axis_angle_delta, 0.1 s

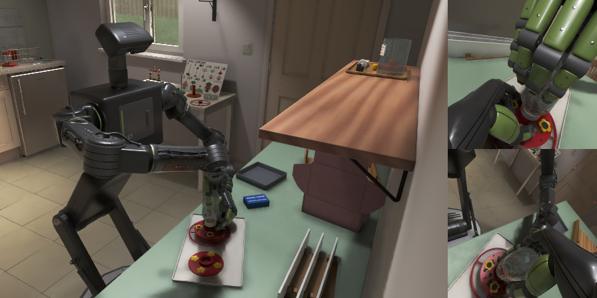R 424 -24 141, 0 -1 -100, -49 87 -1, 70, tips 15 4 124, 21 89 126, 4 89 126, -12 89 122, -27 91 108. L 429 -10 38, -16 -78 -60, -98 22 -3, 23, tips 21 -21 124, 18 -74 125, 6 -43 72, -10 -41 65, -21 -39 59. Base. Camera 945 -851 741, -46 80 -39, 86 51 4

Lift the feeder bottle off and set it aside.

right position: -0.1 0.2 0.1; rotation: 0.03 0.00 -1.00 24.9; gripper: 6.9; thumb: 0.0 0.0 0.0; index: 0.0 0.0 0.0; middle: 0.0 0.1 0.0; ring: 0.0 0.0 0.0; little: 0.0 0.0 0.0
left position: -0.3 0.2 -1.5; rotation: 0.78 0.63 -0.03 2.3; gripper: 2.5; thumb: -0.6 0.0 0.0; index: -0.4 -0.3 0.0; middle: 0.0 0.0 0.0; ring: 0.0 0.0 -0.1; little: 0.0 0.0 0.0
base: 0.0 0.0 0.0
